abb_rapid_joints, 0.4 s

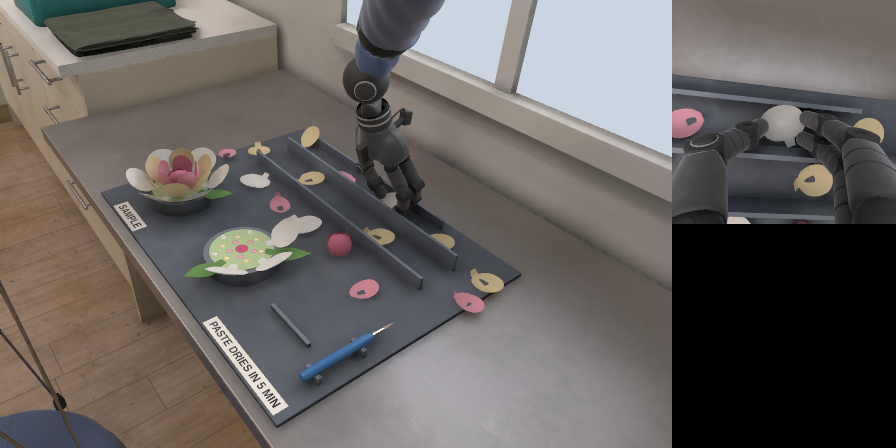R joints 62 64 -98 97 -48 -30 -137, 693 -532 39, 26 -14 -96, -31 -95 5, 38, tips 0 -32 176, 15 29 178, -15 28 178. Torso joints 922. Base. Camera -132 -900 634, 69 41 -60, 53 -85 3
MoveAbsJ [62.2,63.6,-97.8,96.9,-48.1,-29.9,-136.8], vmax, fine, tool0;
g_MoveTo 37.9;
Set_thumb [0.0,-31.5,176.5];
Set_index [15.2,29.4,178.1];
Set_middle [-15.2,28.2,177.9];
Set_torso [921.5];
Set_base [0.0,0.0,0.0];

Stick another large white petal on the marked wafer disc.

MoveAbsJ [62.4,63.7,-97.7,97.1,-48.4,-29.9,-136.6], vmax, fine, tool0;
g_MoveTo 22.9;
Set_thumb [0.0,-27.9,175.7];
Set_index [15.2,25.8,177.5];
Set_middle [-15.2,27.1,177.1];
